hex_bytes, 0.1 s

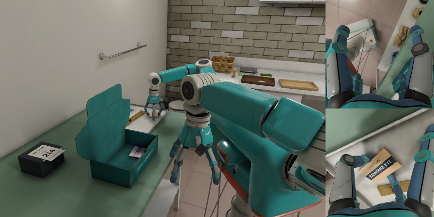R -42 589 1283, 0 100 0, -100 0 -2, 46, tips 0 -28 123, 91 0 113, 0 32 123, -92 0 112. L 86 380 504, -1 100 0, -72 -1 -69, 126, tips 0 73 123, 73 0 123, 0 -73 123, -73 0 123. Base. Camera 605, 1 40 92, 100 -2 0

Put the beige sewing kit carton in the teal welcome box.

800800800800800800BFE8008008007F380080580080080081C80081C800800800800800800000800800800800800800800800800800800800800800800
